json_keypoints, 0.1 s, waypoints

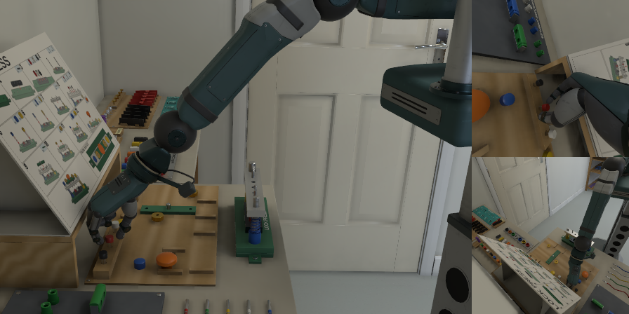R 138 723 42, 29 9 -95, -27 96 0, 12, tips 15 27 124, 15 66 125, 6 44 74. Base. Camera -768 759 558, 89 -27 -37, -28 -96 3
{"arm": {"points": [103.6, 712.7, 156.5, 142.9, 707.4, 42.1, 134.1, 738.6, 42.2], "thumb": [14.8, 27.3, 124.4], "index": [15.2, 65.7, 125.1], "middle": [6.5, 43.7, 74.0]}, "base": [0.0, 0.0, 0.000]}

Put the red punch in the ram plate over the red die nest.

{"arm": {"points": [103.4, 712.9, 156.3, 141.7, 711.6, 42.0, 135.0, 735.2, 42.1], "thumb": [14.8, 33.3, 124.4], "index": [15.3, 61.7, 125.1], "middle": [6.7, 43.6, 74.3]}, "base": [0.6, 0.0, 0.000]}
